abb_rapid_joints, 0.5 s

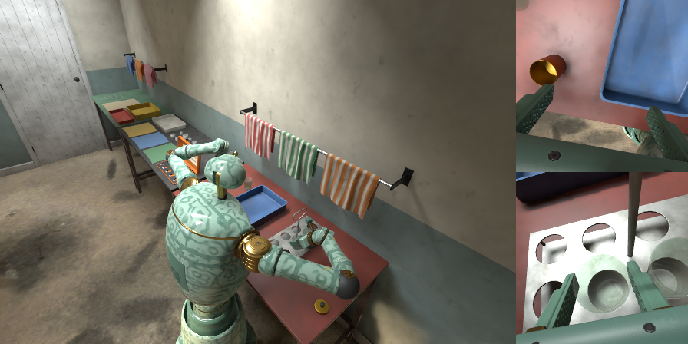R joints 99 64 -104 119 -76 49 -67, 434 -149 80, 0 71 -71, 100 0 -1, 58. L joints 139 87 -100 137 162 -136 103, 322 351 226, 0 0 -100, 0 -100 0, 110. Torso joints 241. Base. Camera -307 -724 1084, 53 64 -55, 78 -63 2
T_ROB_R: MoveAbsJ [98.9,64.4,-104.3,119.0,-76.3,49.1,-66.6], vmax, fine, tool0;
T_ROB_R: g_MoveTo 57.8;
T_ROB_L: MoveAbsJ [139.1,87.0,-100.3,136.6,162.0,-135.6,103.4], vmax, fine, tool0;
T_ROB_L: g_MoveTo 110.0;
Set_torso [241.5];
Set_base [0.0,0.0,0.0];

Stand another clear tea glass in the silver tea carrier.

T_ROB_R: MoveAbsJ [98.8,64.4,-104.3,119.2,-76.4,48.9,-66.4], vmax, fine, tool0;
T_ROB_R: g_MoveTo 67.8;
Set_base [0.2,0.0,0.0];
